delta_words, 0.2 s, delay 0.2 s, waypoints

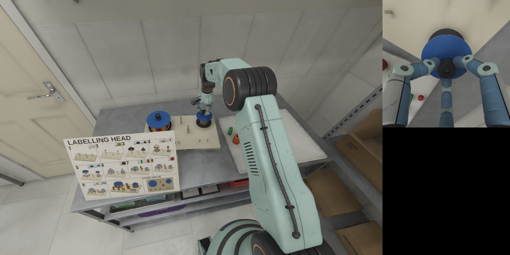R 80 601 631, 0 100 0, -17 0 99, 23, tips 0 -19 146, 19 10 147, -16 10 146. Base. Head -12 50. Camera 1564, 0 76 65, 100 0 0

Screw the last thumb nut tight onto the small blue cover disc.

R near 1 cw 51 close 14t500517491i475489486m519485487 B500501500 E499500
